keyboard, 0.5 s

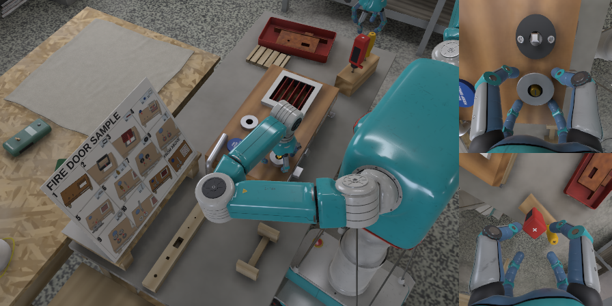R 449 949 1235, 0 100 1, 66 -1 75, 62, tips 0 -38 123, 37 0 123, 0 38 123, -38 0 123. L 142 1099 799, 0 99 11, 96 -3 27, 69, tips 0 41 123, 42 0 123, 0 -41 123, -40 0 122. Base. Camera 1229, -1 80 60, 100 1 0

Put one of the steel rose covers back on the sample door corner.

L> r1 w1 k2 ring -1 0 0
